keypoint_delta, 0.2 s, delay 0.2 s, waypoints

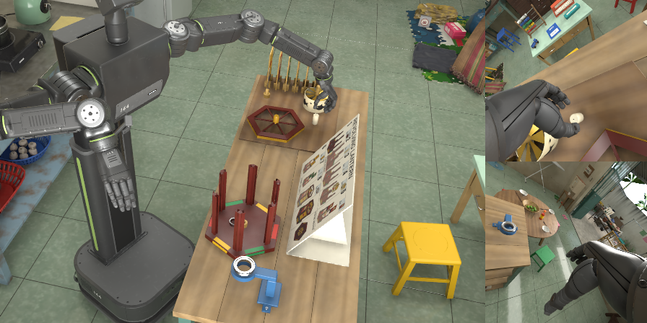R -238 902 872, 0 100 0, 53 0 -85, 81, tips 13 -10 103, 18 89 104, 3 90 105, -11 90 102, -24 88 86. L 368 1169 1615, -37 93 -5, -92 -37 -11, 36, tips 13 -15 104, 18 -64 105, 3 -64 105, -10 -64 102, -23 -66 91. Base. Camera 2102, 4 67 74, 100 -6 0

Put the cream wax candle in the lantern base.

R501501499t500500500 L492500511495498499503501500t500500500i500500499m500500500r500499500l500500500 B500500499
